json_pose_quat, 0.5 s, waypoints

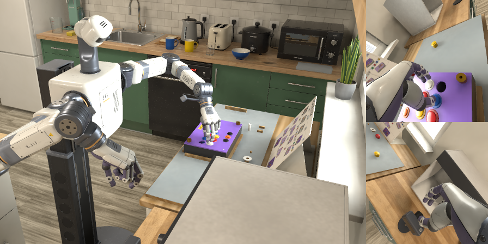R 415 -481 318, 0 0 -100, 94 35 0, 35, tips 15 22 124, 23 72 126, 6 72 125, -10 41 66, -21 39 60. L 484 222 101, 8 -9 -99, -55 83 -12, 42, tips 14 -18 124, 24 -75 125, 6 -75 125, -10 -40 66, -22 -39 60. Camera 796 -1181 897, -26 85 -45, 95 31 2
{"right": {"position": [0.415, -0.481, 0.318], "rotation": [0.003, 0.571, 0.821, 0.000], "gripper": 0.035, "thumb": [0.015, 0.022, 0.124], "index": [0.023, 0.072, 0.126], "middle": [0.006, 0.072, 0.125], "ring": [-0.010, 0.041, 0.066], "little": [-0.021, 0.039, 0.060]}, "left": {"position": [0.484, 0.222, 0.101], "rotation": [0.024, -0.288, 0.956, -0.054], "gripper": 0.042, "thumb": [0.014, -0.018, 0.124], "index": [0.024, -0.075, 0.125], "middle": [0.006, -0.075, 0.125], "ring": [-0.010, -0.040, 0.066], "little": [-0.022, -0.039, 0.060]}}

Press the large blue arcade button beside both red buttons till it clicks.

{"right": {"position": [0.421, -0.480, 0.317], "rotation": [0.001, 0.571, 0.821, -0.002], "thumb": [0.016, 0.021, 0.125], "index": [0.024, 0.073, 0.126], "ring": [-0.010, 0.041, 0.065]}, "left": {"position": [0.512, 0.134, 0.096], "rotation": [0.019, -0.402, 0.915, -0.043], "gripper": 0.044, "thumb": [0.015, -0.018, 0.125], "index": [0.024, -0.077, 0.125], "middle": [0.006, -0.077, 0.125], "little": [-0.021, -0.039, 0.060]}}
